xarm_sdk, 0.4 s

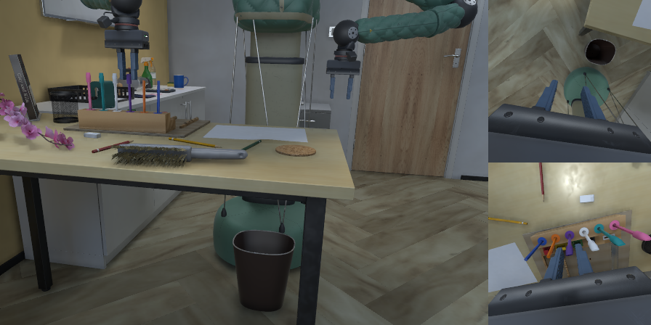R 750 -324 905, 4 0 -100, 1 -100 0, 23. L 383 291 842, 0 0 -100, 0 -100 0, 46. Base. Camera 1739 190 958, -95 -17 -27, -18 98 2
right.set_servo_cartesian([749.8, -324.2, 905.5, -179.9, -2.5, 0.4])
right.set_gripper_position(180)
left.set_servo_cartesian([383.0, 290.9, 841.9, 179.8, 0.2, 0.1])
left.set_gripper_position(353)
base.move(0.0, 0.0, 0.0)

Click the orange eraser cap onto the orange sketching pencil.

right.set_servo_cartesian([712.5, -325.2, 911.9, -179.9, -2.5, 0.4])
right.set_gripper_position(203)
left.set_servo_cartesian([383.1, 290.9, 841.8, 179.8, 0.2, 0.1])
base.move(-0.1, 0.0, 0.0)
